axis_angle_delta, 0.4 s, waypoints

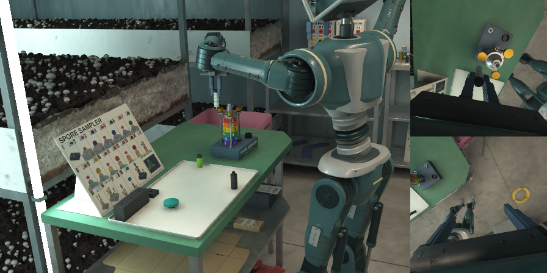R 354 -325 1316, 0 0 -100, 0 -100 0, 110. L 542 103 1133, 1 1 -100, -90 -43 -1, 19. Base. Camera -866 1485 1653, 69 -64 -34, -69 -72 -6

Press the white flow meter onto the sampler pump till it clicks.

right position: 0.0 0.0 0.0; rotation: 0.92 0.25 -0.30 0.1
left position: 1.5 -7.6 -4.0; rotation: -0.04 -0.01 1.00 7.2; gripper: 0.0
base: 0.0 0.0 0.0
